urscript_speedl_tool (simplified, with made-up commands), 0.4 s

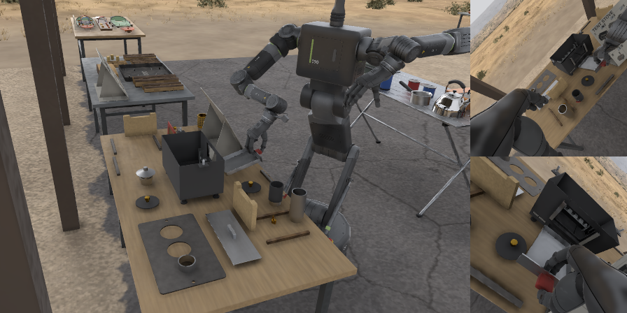R 133 763 1560, 8 100 3, -90 9 -43, 26, tips 16 27 124, 24 69 125, 7 68 125, -10 43 56, -22 42 51. L 461 439 1301, 0 100 0, 99 0 13, 96, tips 15 12 123, 21 -106 124, 4 -106 125, -13 -107 122, -28 -104 102. Base. Camera 883, 2 45 89, 100 -4 0

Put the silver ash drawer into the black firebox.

right: speedl(in_tool([-0.005, 0.025, 0.048, 0.01, 0.00, 0.09]), a=5)
right: rq_move(225)
right: set_thumb([-0.001, -0.001, 0.002])
right: set_index([0.000, 0.000, 0.000])
right: set_middle([0.000, 0.000, 0.000])
right: set_ring([0.000, 0.000, 0.000])
right: set_little([0.000, 0.000, 0.000])
left: speedl(in_tool([0.000, 0.000, 0.000, 0.00, 0.00, 0.00]), a=5)
left: rq_move(0)
left: set_thumb([0.000, 0.000, 0.000])
left: set_index([0.000, 0.000, 0.000])
left: set_middle([0.000, 0.000, 0.000])
left: set_ring([0.000, 0.000, 0.000])
left: set_little([0.000, 0.000, 0.000])
set_base([0.000, 0.000, 0.000])
